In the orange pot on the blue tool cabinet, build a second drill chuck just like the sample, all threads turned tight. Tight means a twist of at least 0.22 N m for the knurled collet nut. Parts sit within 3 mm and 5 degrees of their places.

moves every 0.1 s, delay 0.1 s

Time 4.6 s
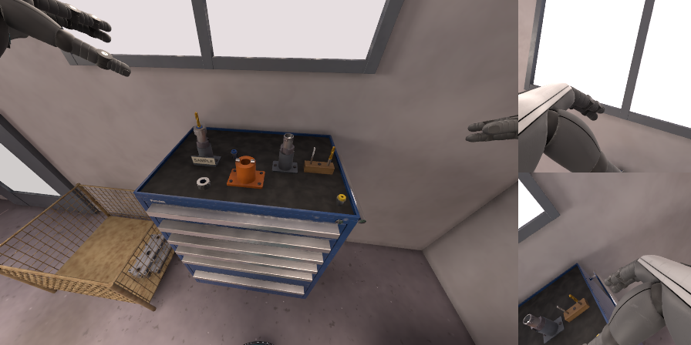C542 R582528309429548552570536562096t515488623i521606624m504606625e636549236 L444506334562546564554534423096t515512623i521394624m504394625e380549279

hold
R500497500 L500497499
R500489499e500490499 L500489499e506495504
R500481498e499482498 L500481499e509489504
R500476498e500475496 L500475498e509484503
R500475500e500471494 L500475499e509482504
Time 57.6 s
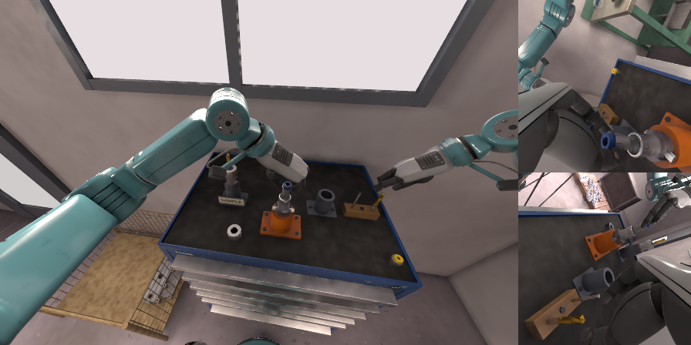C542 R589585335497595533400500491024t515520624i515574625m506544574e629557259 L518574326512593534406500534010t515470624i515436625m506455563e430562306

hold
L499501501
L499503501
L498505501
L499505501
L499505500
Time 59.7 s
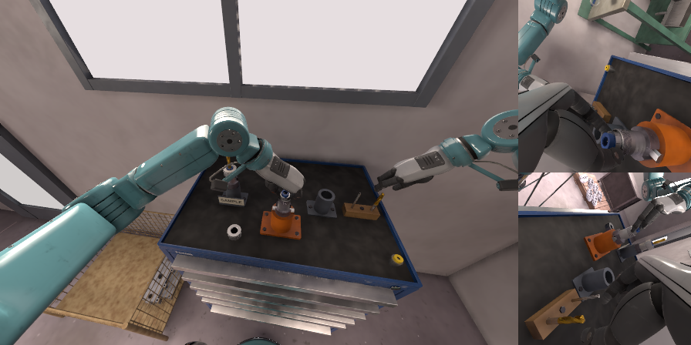C542 R589585335497595532400500491024t515520624i515574625m506544574e629557259 L517582326512593535406500533010t515470624i515436625m506455563e428567305

hold
hold
L500501500t500495499i501506499
Lt499500500i500501500
Lt500501500i500499500
Lt500502500i500498500
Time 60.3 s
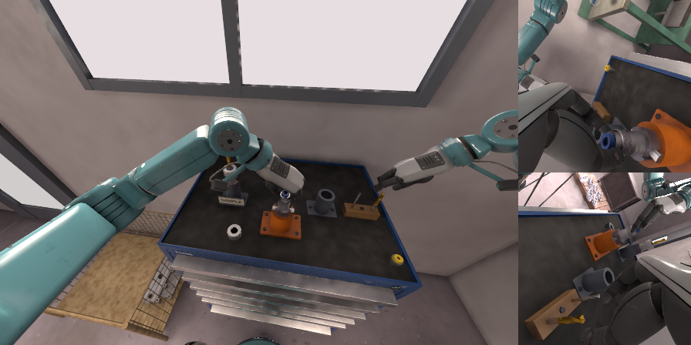C542 R589585335497595533400500491024t515520624i515574625m506544574e629557259 L517582326512593535406500533012t515472624i515435625m506455563e428567305

L500498501t500502500i500498500
L500494501t500503500i500497500
L500489500t500508500i500491500m500501504
L500485500t500508500i500492500m500500506
L500486500m500500506
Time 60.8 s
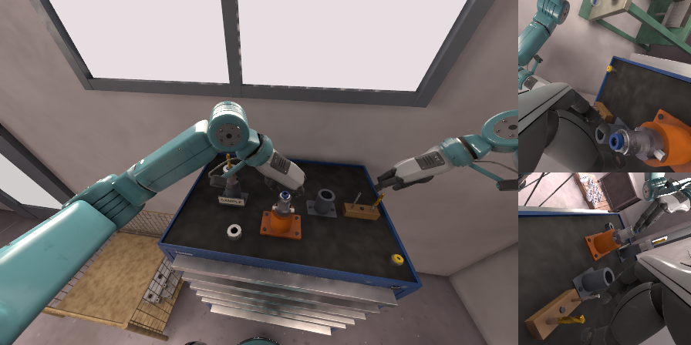C542 R589585335497595533400500491024t515520624i515574625m506544574e629557259 L517577326512593535406500533023t515479624i515426625m506456566e428564306

L500490500m500500506
L500495500m500501505
hold
Lm500500502
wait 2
Lt500504501i501496501m500500505
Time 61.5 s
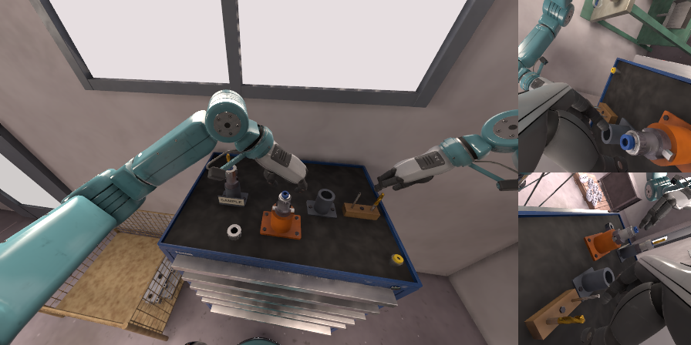C542 R589585335497595533400500491024t515520624i515574625m506544574e629557259 L517575327512593535406500533026t515481624i515424625m506456574e429563306

Lt500513502i502486502m499495523
Lt501523500i504476500m498472544
Lt501525498i505477498m497448544
Lt501519497i504484497m498448527
Lm501466509
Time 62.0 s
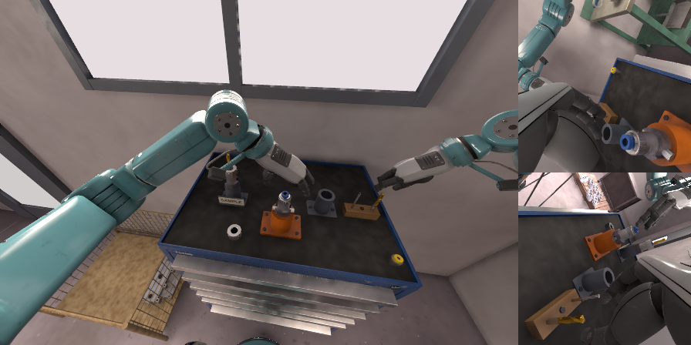C542 R589585335497595533400500491024t515520624i515574625m506544574e629557259 L517575327512593535406500533089t515508624i520397625m503412625e429563306

Lt500504499i501497499m501482500
hold
Rt500501500 Lt500495501i500501500m500499499
R501505501t500505500i500496500 L497498499499497500500t500489501i500506501m500508500
R502511501 L493496499497493499500t500488501i500511501m500512500
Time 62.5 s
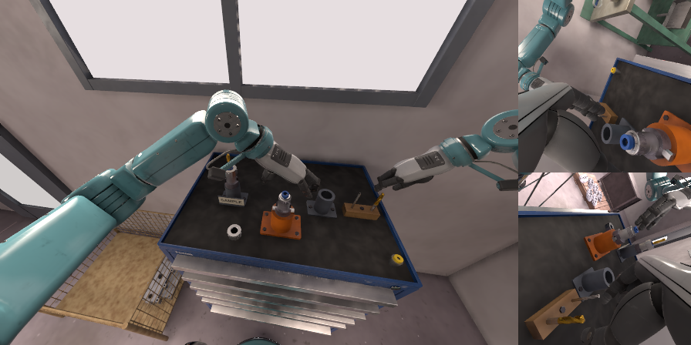C542 R589585335497595533400500491022t515521624i515573625m506544574e629557259 L517574326512593535405500532094t515507624i521399626m504398625e429563306

R502516501t500505500i500496500 L488493498496488499500t500488500i500508499m500512500
R501519501t500504500i500496500 L484491497495483499500t500495500i501505499m500505500
R500519500t500504500i500496500 L481490496494478498500t500495500m500505500
R500517500t500504500i500496500 L479490496492475497500m500501500
R500513500t500504500i500496500 L476492496491474498500t500494500i500502500m500501500
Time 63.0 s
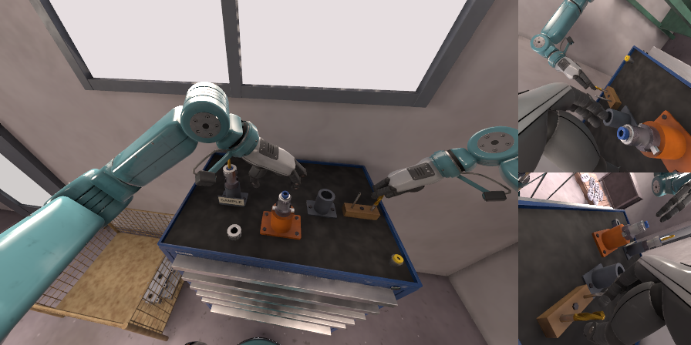C542 R590595336497595532400500491012t516528624i516567625m506544574e628560258 L507570324504596527400505498072t516495624i521408626m504410625e421562305

R500509500t500504500i500496500 L475494496491474498500t499499500m500502500
R500505500t500504500i500495500 L475503496492474498500i500503500
Rt500504500i500495500 L475514495492474498500t500502500
Rt499505500i500495500 L476528495492475498500i500502500
Rt499505500i500495500 L478539496492476498500
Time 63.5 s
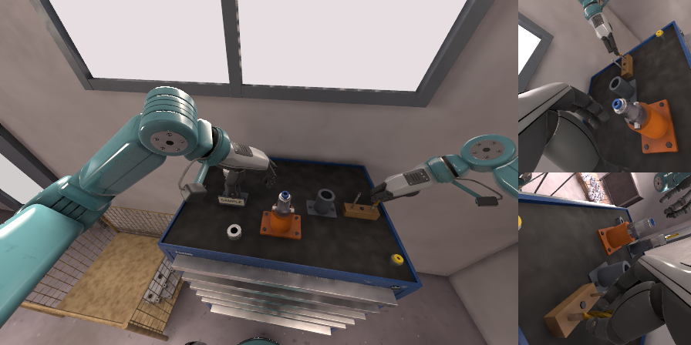C542 R590597336497595533400500491003t516534625i516560626m506544574e628561257 L494575322499599513413505451068t515494624i521411626m504412625e411566300

Rt499505500i500495500 L481545497493479498500
Rt500501500i501494500 L483547498494482498500
Rt501504499i501496499 L485543498495485499500
Rt501508497i501493497m500500497 L487536498496487499500
Rt501511496i501492496 L491526498498490500500
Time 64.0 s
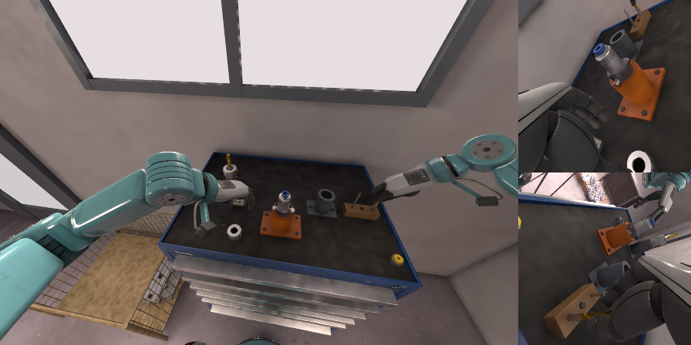C542 R590597336497595532400500491000t515536625i516557626m506544574e628561257 L485598320500600501434501425068t515495624i521412626m504412625e403578288

Rm500500497 L494519499498493500500
Rt501510497i502490497m500500497 L496511499
Rm500500497
Rm500500497 L500500500500500500500
hold
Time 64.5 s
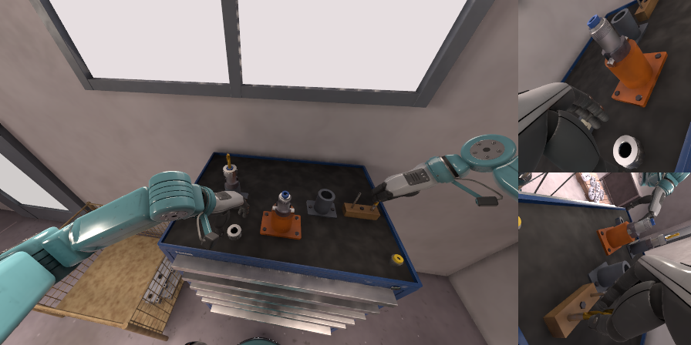C542 R590597336497595532400500491000t515537624i517557626m506544569e628561257 L483603319500600500439500421068t515495624i521412626m504412625e401581285

Rm500500497
hold
R500498500
R500492500m500500497
R500484500
R500474500
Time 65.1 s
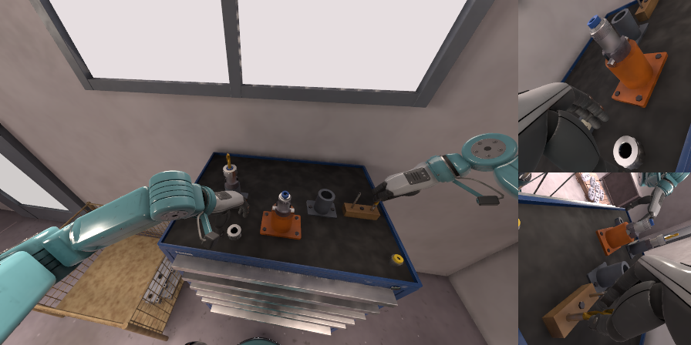C542 R589595336497595533400500491000t515537624i517557626m506544565e628560258 L483603319500600500439499421068t515495624i521412626m504412625e401580285

R498465499m500501498
R492457499
R486453498500499500500
R481451498
R477453497500498500500e493486519
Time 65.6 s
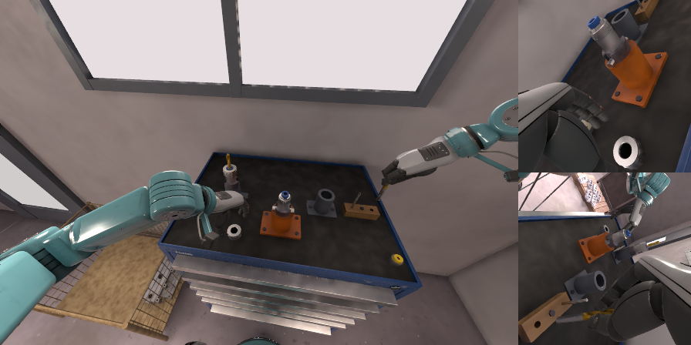C542 R585574335497594533400500491000t515537624i517557626m506545562e627555264 L483603319500600500439499421068t515495624i521412626m504412625e401580285

R470459496e491486521
R462466495500498500500e488489523
R455476495500497500500
R451485494500496501500
R449493494500496501500
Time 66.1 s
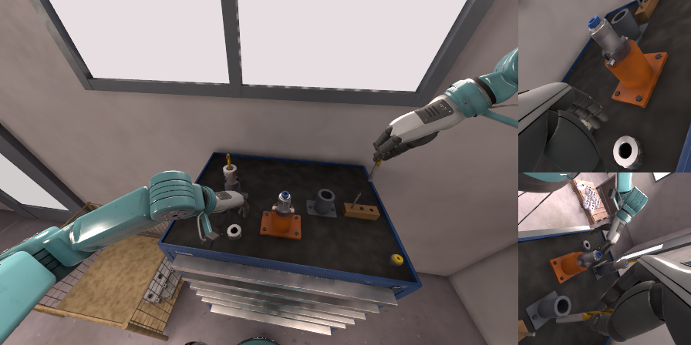C542 R566555333496594533401501486000t515537624i517557626m506545562e620550276 L483603319500600500439499421068t515495624i521412626m504412625e401581285

R449498493500496500500
R448500493500496500500
R447501494500496501500t502510497
R448501494500497501500
R450502493500497501500e475497520
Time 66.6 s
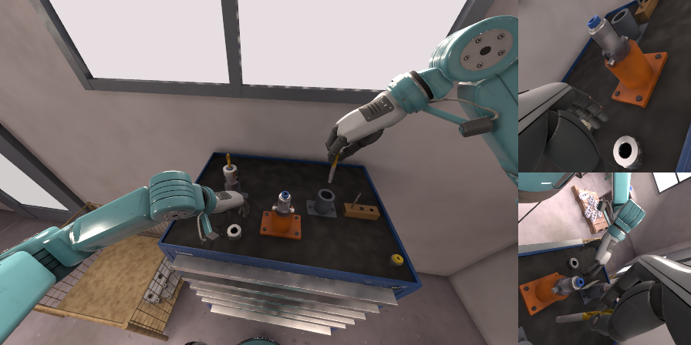C542 R537555329494595532402500479000t515537624i517557626m506545562e607550289 L483603319500600500439499421068t515495624i521412626m504412625e401581285

R457503494500497500500
R466504495500498500500
R476503497500499501500
R485502498500499501500
R493501499
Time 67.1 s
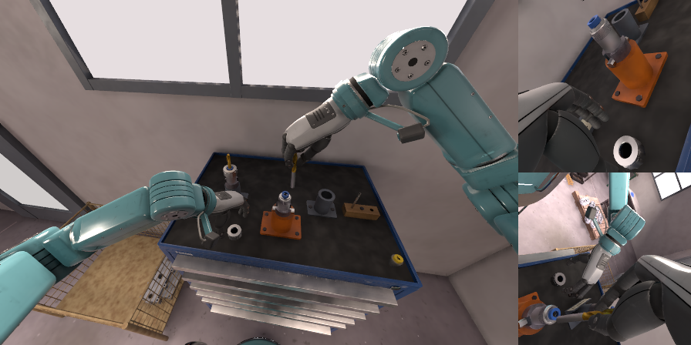C542 R518556326492595532403500476000t515537624i517557626m506545562e597549296 L483603319500600500439499421068t515495624i521412626m504412625e401581285

hold
hold
hold
R501501500500500502500
R502504500501500505500
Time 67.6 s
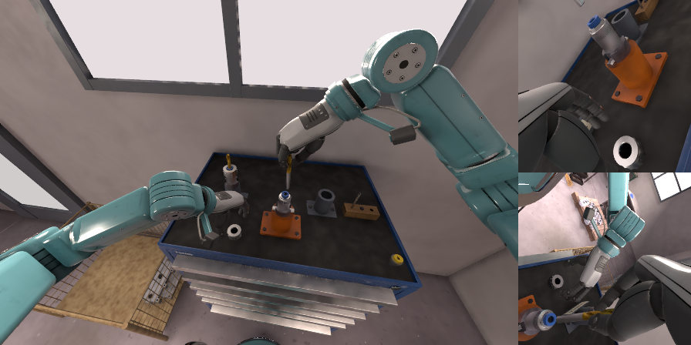C542 R517557326491594532403499476000t515537624i517557626m506545562e597550296 L483603319500600500439500421068t515495624i521412626m504412625e401581285

R502506500501500505500
R502506501500500503500
R500505500
R500505500
R500506500
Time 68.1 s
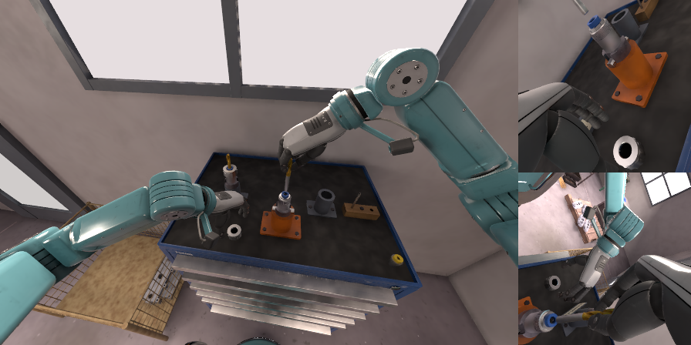C542 R518559326486594532403494476000t515537624i517557626m506545562e600554294 L483603319500600500439499421068t515495624i521412626m504412625e401581285

R500506500
R500506500
R500505500
R500505500
R500506500
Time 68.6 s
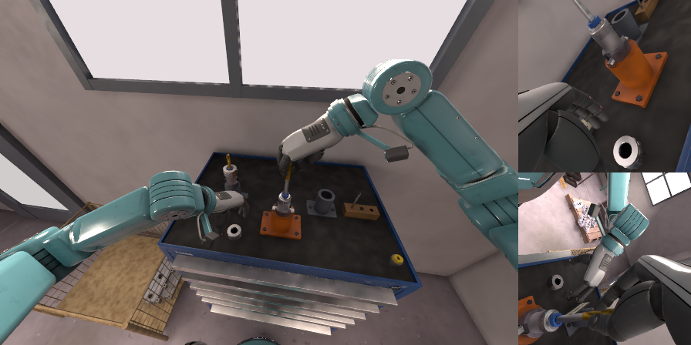C542 R518563326486594532403494475000t515537624i517557626m506545562e600556293 L483603319500600500439500421068t515495624i521412626m504412625e401581285

R500506500
R500506500
R500505500t503510497
R500505500
R500505500
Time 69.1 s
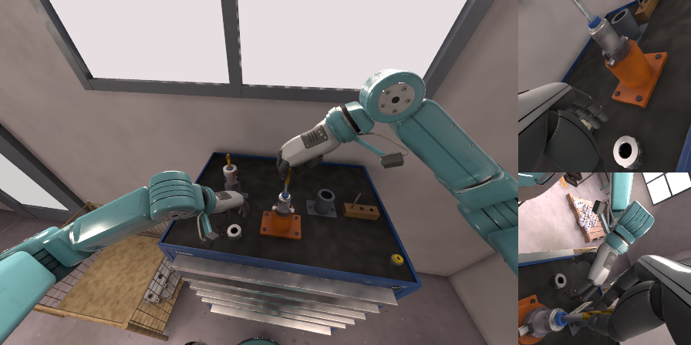C542 R518566327486594532403494476000t516537624i517557626m506545562e601557292 L483603319500600500439500421068t515495624i521412626m504412625e401581285

R500506500
R500506500
R500506500
R500505500
R500505500
